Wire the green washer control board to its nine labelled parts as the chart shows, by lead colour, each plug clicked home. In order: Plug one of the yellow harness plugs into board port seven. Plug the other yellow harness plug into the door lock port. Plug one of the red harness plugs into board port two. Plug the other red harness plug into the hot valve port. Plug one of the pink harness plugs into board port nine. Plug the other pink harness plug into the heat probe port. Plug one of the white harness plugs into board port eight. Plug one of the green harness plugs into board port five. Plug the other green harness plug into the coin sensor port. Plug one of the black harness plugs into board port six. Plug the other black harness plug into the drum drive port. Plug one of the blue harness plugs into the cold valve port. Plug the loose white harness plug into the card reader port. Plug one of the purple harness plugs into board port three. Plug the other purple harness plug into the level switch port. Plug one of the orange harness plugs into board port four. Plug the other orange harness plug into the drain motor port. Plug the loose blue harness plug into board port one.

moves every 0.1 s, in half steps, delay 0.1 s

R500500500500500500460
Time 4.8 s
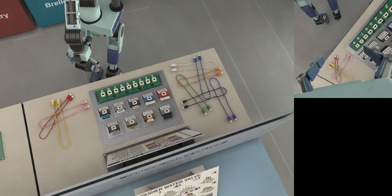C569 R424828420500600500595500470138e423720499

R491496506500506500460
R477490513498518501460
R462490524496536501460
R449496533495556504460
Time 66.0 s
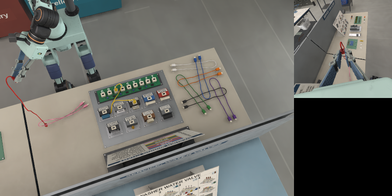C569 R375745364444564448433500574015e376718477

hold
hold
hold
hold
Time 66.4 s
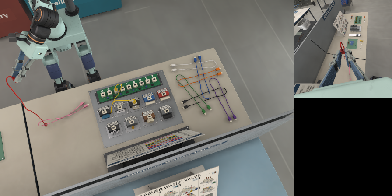C569 R375745364444564448433500574015e376718477

hold
hold
hold
hold
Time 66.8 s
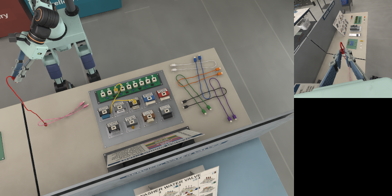C569 R375745364444564448433500574015e376718477

hold
hold
R504490473
R511482446
R513488430
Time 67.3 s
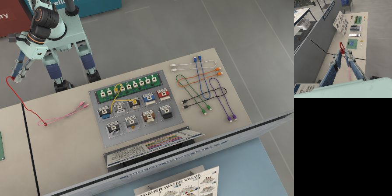C569 R376744362444564448433500574015e376718475

R511508431
R510566438
R511620442
R511612446
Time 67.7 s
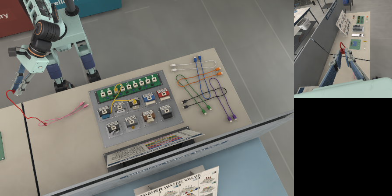C569 R378748348444565449433500574015e380722460

R511560452
R508472460
R506400465
R505384470
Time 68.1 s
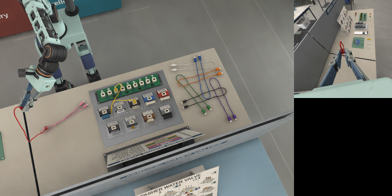C569 R381760337443564449433500574015e382726452

R504410473
R503482475
R504568479
R502612482
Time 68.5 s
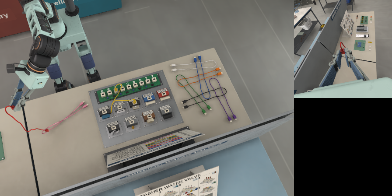C569 R382743331444565449433500574015e387733440

R504602483
R506556483
R504474483
R503410486
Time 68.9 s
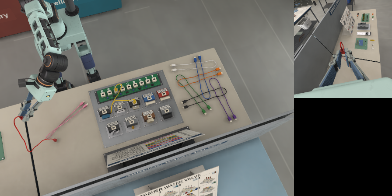C569 R382762327443564448433500574015e386732442

R501414493
R501448493
R500466494
R501468497
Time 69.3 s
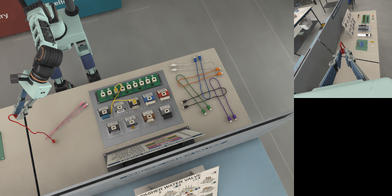C569 R383747325444565449433500574015e390739434

R501466497
R499476498498500501500e539568448
R500492500e523540471
hold
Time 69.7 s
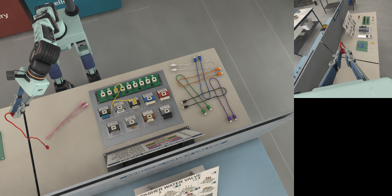C569 R383741325444565448432501574015e397750425

R499498503
hold
hold
hold
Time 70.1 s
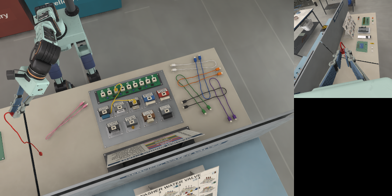C569 R383740325444564448433501574015e398751424

hold
hold
hold
hold
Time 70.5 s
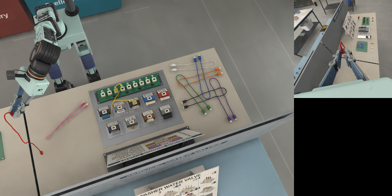C569 R383740325444564448433501574015e398751424

hold
hold
hold
hold
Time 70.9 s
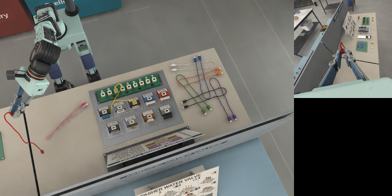C569 R383740325444564448433501574015e398751424

hold
hold
hold
hold
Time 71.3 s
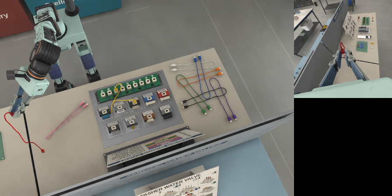C569 R383740325444564448433501574015e398751424

hold
hold
hold
hold
